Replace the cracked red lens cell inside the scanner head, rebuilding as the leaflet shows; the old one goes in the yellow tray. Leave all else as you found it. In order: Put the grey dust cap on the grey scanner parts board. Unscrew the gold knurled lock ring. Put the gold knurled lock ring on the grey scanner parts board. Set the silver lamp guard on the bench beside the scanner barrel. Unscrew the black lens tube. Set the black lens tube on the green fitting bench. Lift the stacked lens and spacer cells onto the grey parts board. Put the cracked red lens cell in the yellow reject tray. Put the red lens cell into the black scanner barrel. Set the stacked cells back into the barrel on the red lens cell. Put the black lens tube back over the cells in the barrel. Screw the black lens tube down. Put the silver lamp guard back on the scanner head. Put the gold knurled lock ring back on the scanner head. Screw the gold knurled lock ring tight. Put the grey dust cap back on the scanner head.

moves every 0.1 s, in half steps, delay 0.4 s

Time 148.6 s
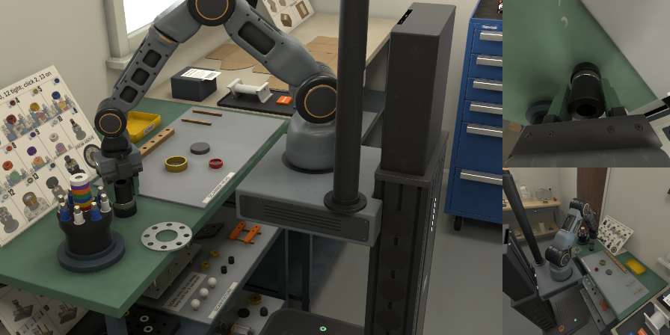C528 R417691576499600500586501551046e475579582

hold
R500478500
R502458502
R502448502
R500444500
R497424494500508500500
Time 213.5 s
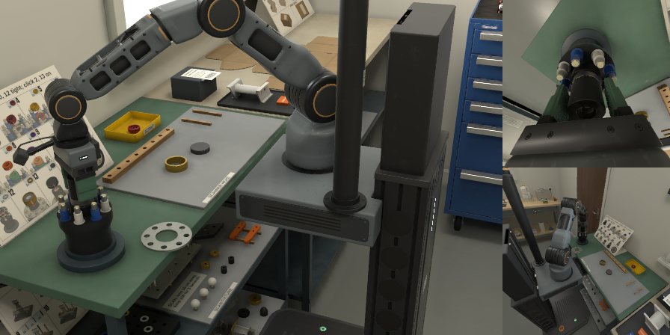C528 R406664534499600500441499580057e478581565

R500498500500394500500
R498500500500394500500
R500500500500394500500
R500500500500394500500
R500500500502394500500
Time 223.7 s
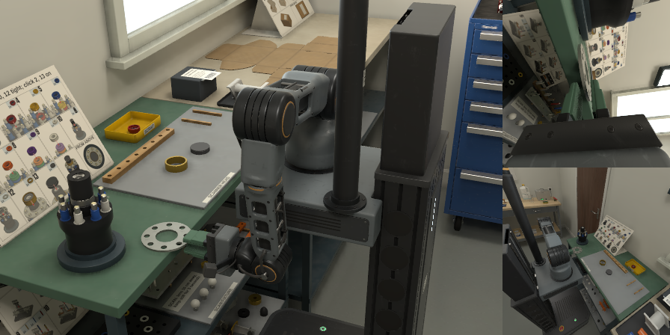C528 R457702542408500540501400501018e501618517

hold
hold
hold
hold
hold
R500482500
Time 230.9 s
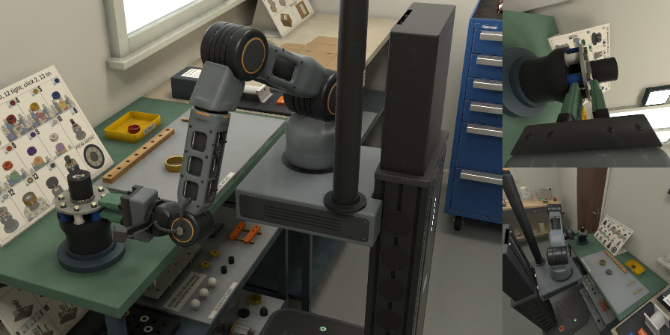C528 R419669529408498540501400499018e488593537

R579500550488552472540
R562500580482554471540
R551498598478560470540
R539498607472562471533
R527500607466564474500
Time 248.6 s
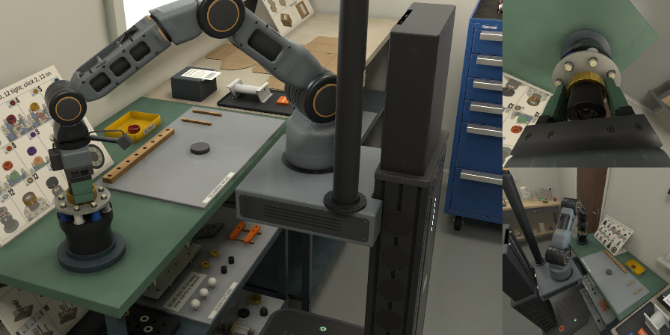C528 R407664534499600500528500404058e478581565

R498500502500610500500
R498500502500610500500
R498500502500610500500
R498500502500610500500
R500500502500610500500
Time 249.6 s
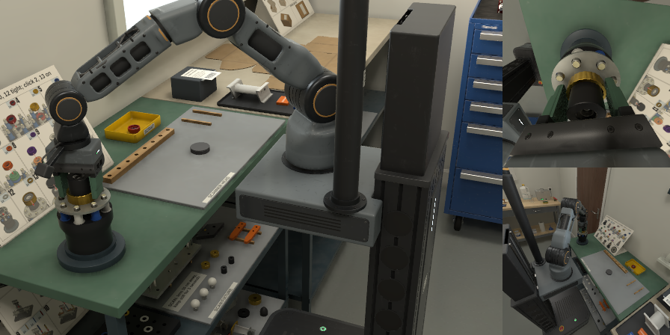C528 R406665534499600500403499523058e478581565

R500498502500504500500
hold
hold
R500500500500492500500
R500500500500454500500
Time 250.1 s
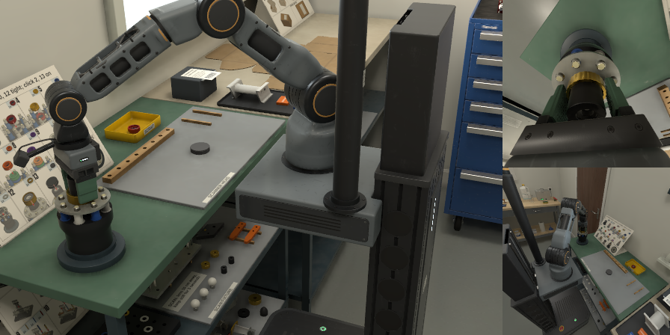C528 R406665534499600500440499580063e478581565

R500500500500412500500
R500500500500394500500
R500500500500390500500
R500500500500390500500
R500500500500390500500
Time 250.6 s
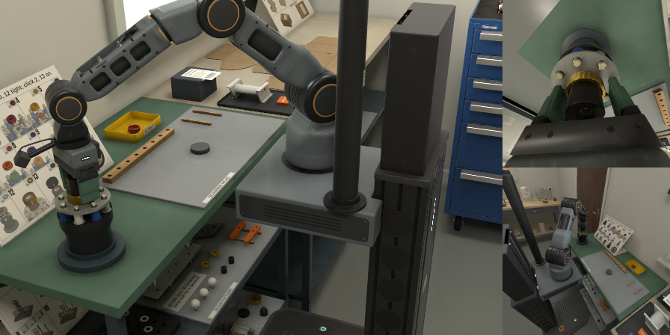C528 R406664534499600500429499571068e478581565

R500500500500392500500
R500500500500392500500
R500500500500392500500
R500500502502390500500
R500500502502390500500
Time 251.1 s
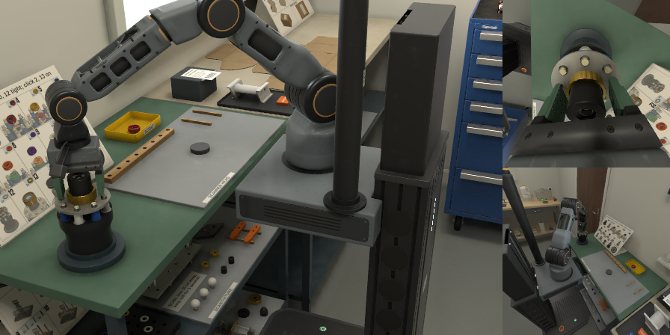C528 R406664534499600500403499475068e478581565

R500500500500392500500
R500500500500392500500
R500500500500390500500
R500498500500390500500
R500498500502392500500
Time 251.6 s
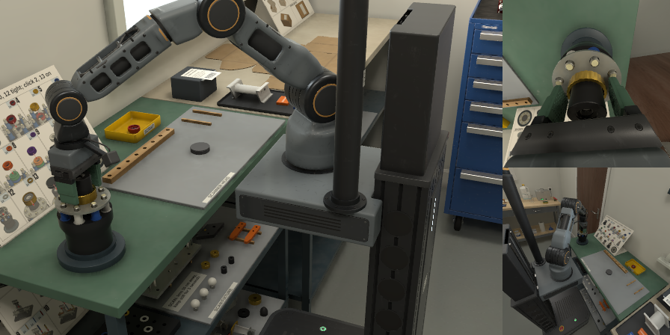C528 R406665534499600500473500404068e478581565

R500500500502392500500
R500502500500390500500
R500500500500390500500
R500498500500392500500
R500500500500392500500
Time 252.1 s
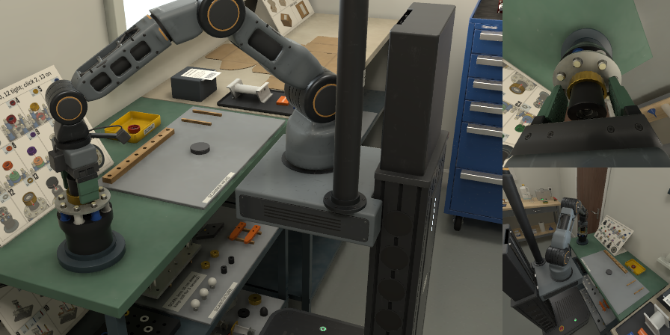C528 R406664534498600500569501428068e478581565

R500500502502392500500
R500500502502390500500
R500500500500390500500
R500500500500392500500
R500500500500392500500
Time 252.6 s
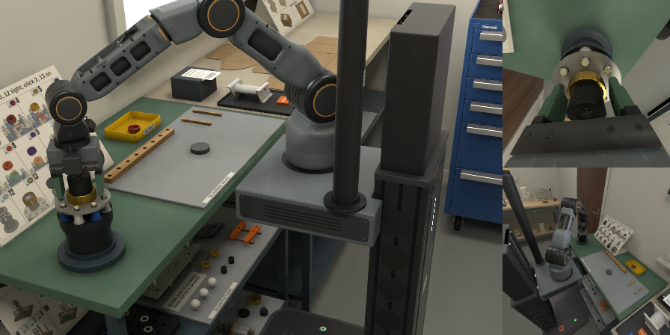C528 R406664534499600500597501523068e478581565

R500500500500390500500
R500500500500398500500
R500500500500438500500
R500500500500478500500
hold
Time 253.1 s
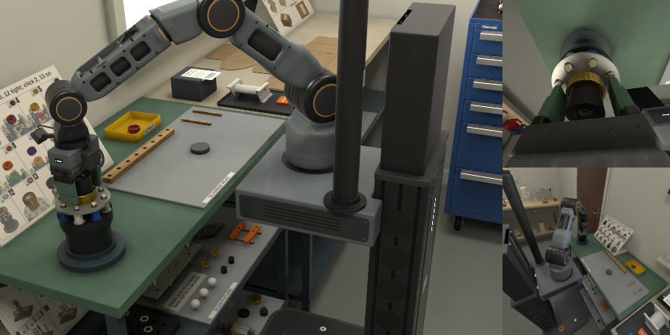C528 R406664534499600500529500596068e478581565

R500500500500502500476
R500500500500502500500
hold
hold
hold
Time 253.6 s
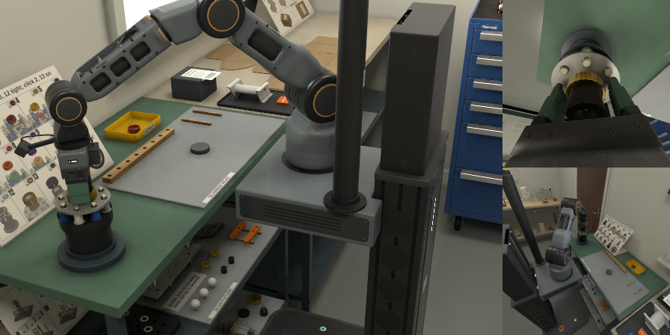C528 R406665534499600500480500598068e478581565

hold
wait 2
R500498502500546500500
R500500502500592500500
R500500502500608500500
R500498502500610500500
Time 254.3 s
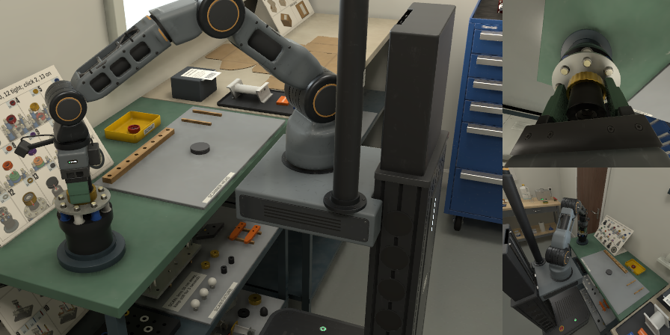C528 R406665534499600500481500598058e478581565

R500500502500610500500
R500500502500608500500
R500500500500608500500
R500500500500610500500
R500500500500610500500
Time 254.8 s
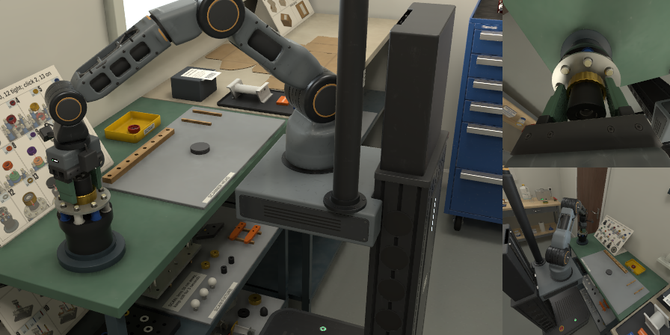C528 R406665534499600500562501578058e478581565

R500498500500608502500
R500500500500608502500
R498500500500610502500
R498500500500610502500
R498500500500610502500
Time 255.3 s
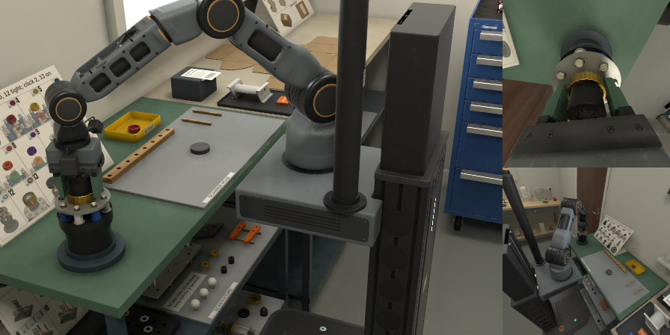C528 R407665534499600500599501486058e478581565

R498500502500610502500
R498498502500608502500
R498500502500608502500
R498500502500610502500
R498500502500610502500
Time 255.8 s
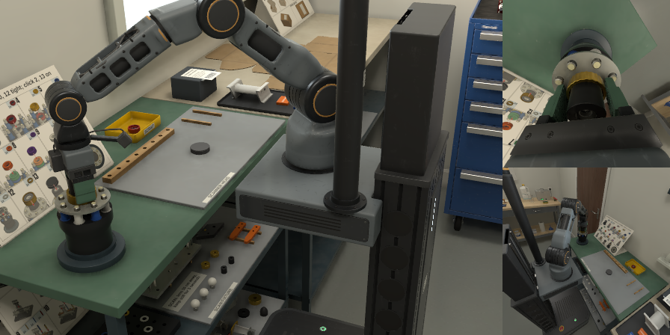C528 R407665534499600500537500407058e478581565

R498500502500610502500
R498500502500610502500
R498498502500608502500
R498500502500608502500
R498500502500610500500
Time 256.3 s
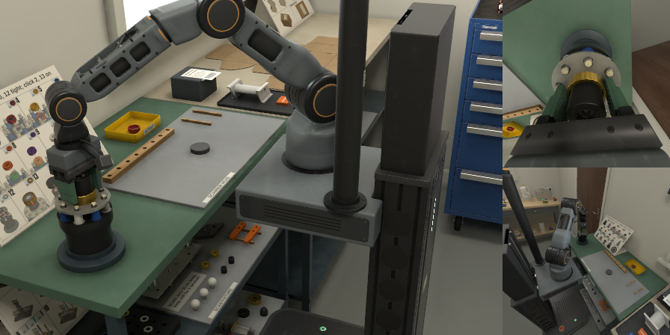C528 R407665534499600500439499421058e478581565

R498500502500610500500
R498500502500608500500
R500500502500608500500
R500498502500602500510
R500498502500564500500
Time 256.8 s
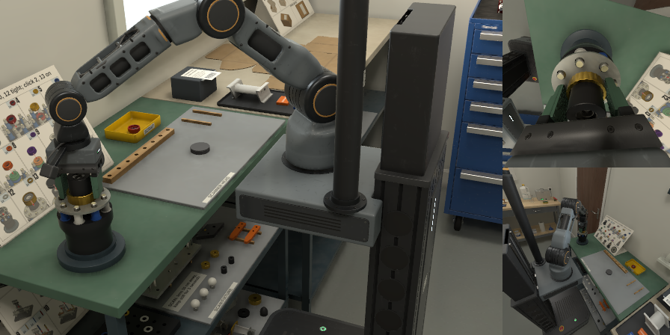C528 R406665534499600500401499513058e478581565

hold
hold
R500500502
R500502500500500500500
R500500500500492500500
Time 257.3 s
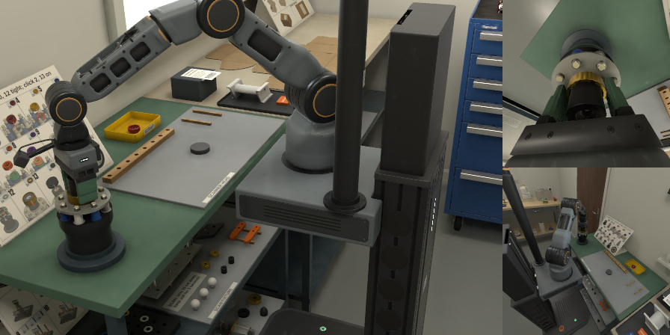C528 R406665534499600500441499580059e478581565

R500498500500454500500
R500500500500414500500
R500500500500398500500
R500500500502394500500
R500500500502394500500
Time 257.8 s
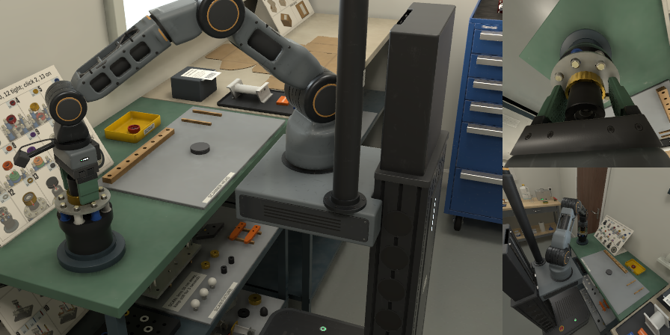C528 R406665534499600500435499576068e478581565

R500500500500394500500
R500500502500392500500
R500500502500392500500
R500500500500394500500
R500500500500394500500
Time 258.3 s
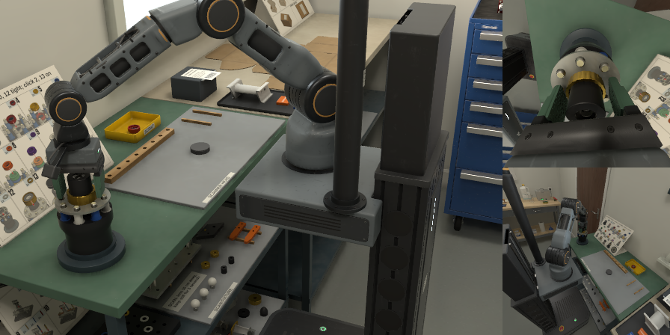C528 R406665534499600500401499489068e478581565

R500500500500394500500
R500498500502402500500
R500498500502438500500
hold
hold
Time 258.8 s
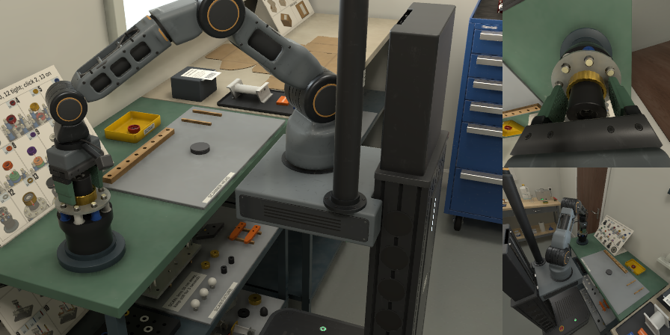C528 R406665534498600500458499409068e478581565

R500500500500500500477
hold
hold
hold
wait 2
R500500502
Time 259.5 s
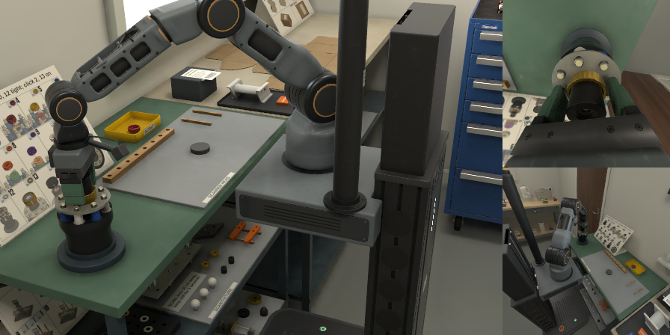C528 R406665534498600500494500400068e478581565

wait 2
R500500502500546500500
R500500502500592500500
R500500502498608500500
R500500502498608500500
R500500500498608500500
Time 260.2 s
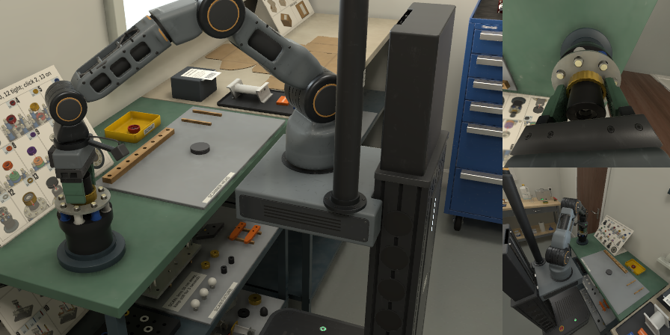C528 R406665534498600500490500401059e478581565

R500500500498608500500
R500500500498608502500
R500500500498606502500
R500500500500586502500
R498500500500562502500
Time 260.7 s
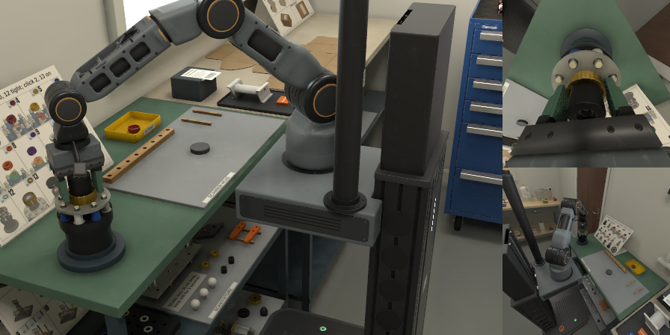C528 R406665534499600501410499457059e478581565

R498500500500542502500
R498500500500528502500
R498500500500516502500
hold
hold
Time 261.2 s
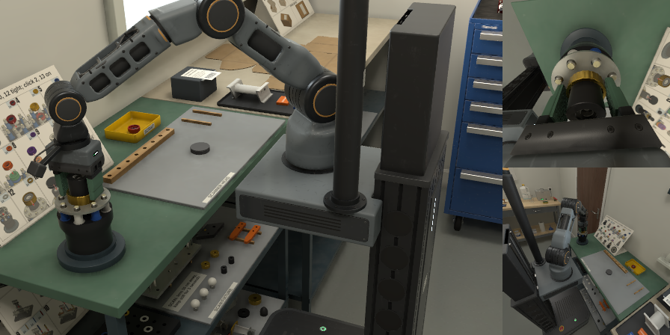C528 R407665534499600500406499533059e478581565

R498500500500502500510
hold
hold
hold
hold
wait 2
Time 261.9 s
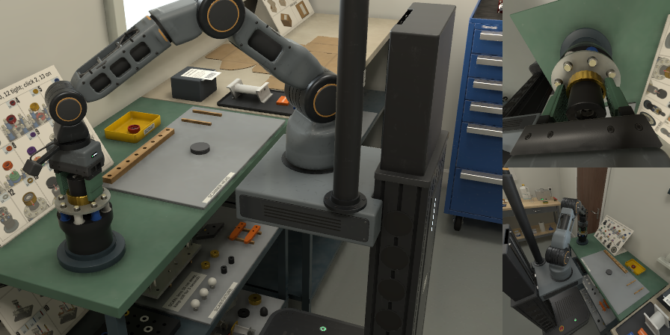C528 R407665534499600500409499541058e478581565

hold
R502478500
R502456500
R502442500
R500440502
R505434513500502500500
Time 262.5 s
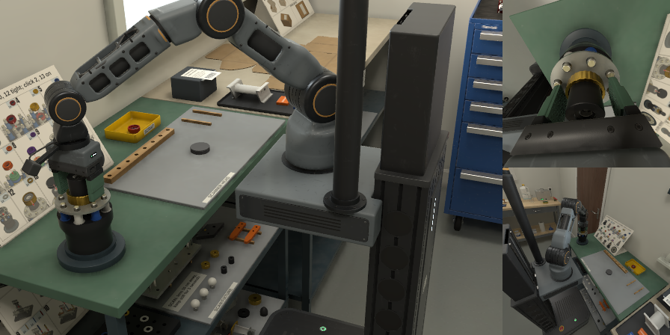C528 R406664534499600500409499542068e478581565

R514432530500504500506
R525442556500506500500
R533458577500506500500
R539476588500508500500
R542490594500508500500
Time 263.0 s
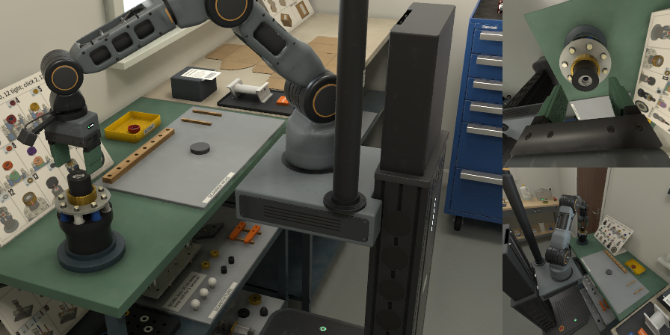C528 R407648536499600500410499543068e482576567

R543500596500508498500
R541506596500508498500
R541512596500508500500
R543516596502508500500
R542520594502510500500
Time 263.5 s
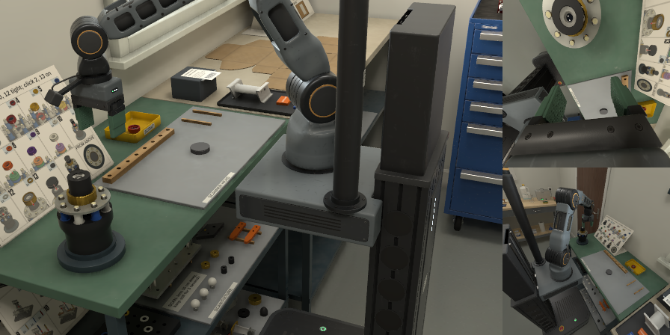C528 R417640559498600500413499549074e495565578

R540524594500510500500
R540528594500508498500
R540530592502508498500
R538532591502510500500
R538536591500510500500
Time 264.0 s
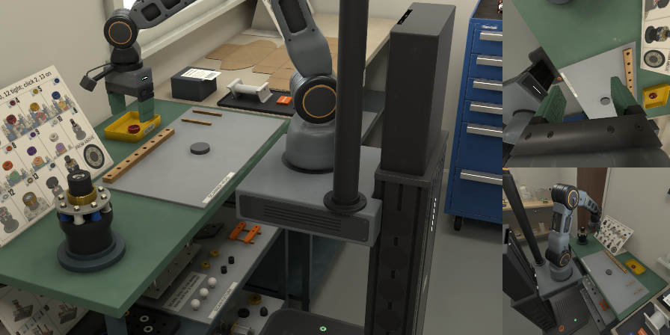C528 R428644585499600500417499556074e506560587

R540538590500508500500
R539542588502508500500
R537544587502510500500
R535548587502510500500
R535554585500508500500
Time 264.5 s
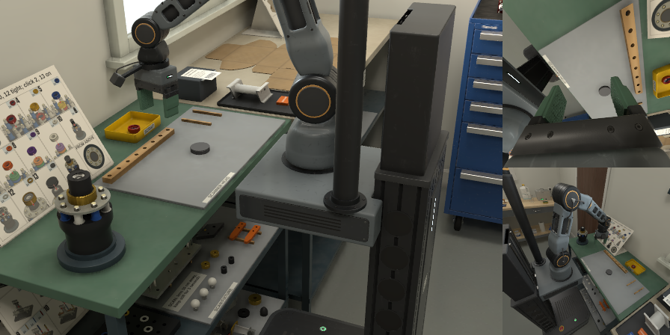C528 R439653610499600499422500563074e510559593

R536558581500508500500
R533562577502508500500
R530570572502506498500
R526580560502506498500
R520586549502506500500
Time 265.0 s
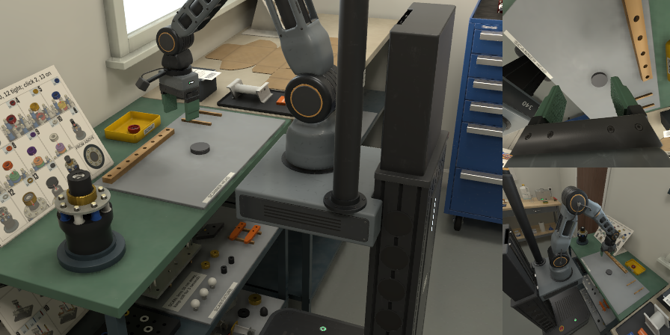C528 R449666634499600499428500569074e506561601

R512582528
R504572511500502500500
R500542502
R500514500
hold
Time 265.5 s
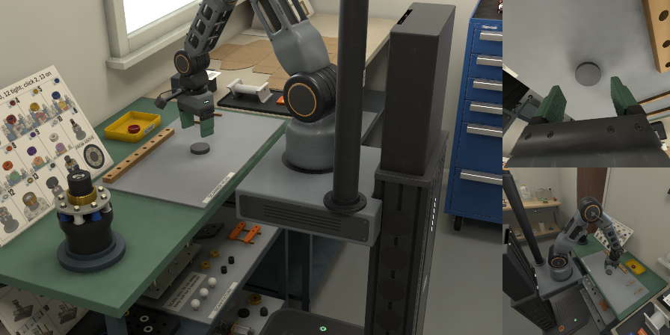C528 R456687650500600499432500574074e497569616

hold
R498508500
R500518500
R500524500
R500522500
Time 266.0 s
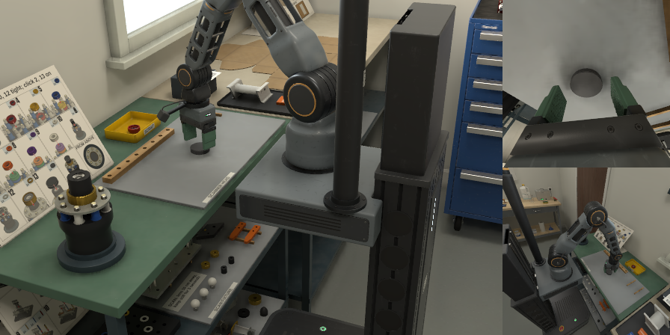C528 R456694651500600499433500574074e492574621

R500512500
hold
R500500500
R500500500500500500465
hold
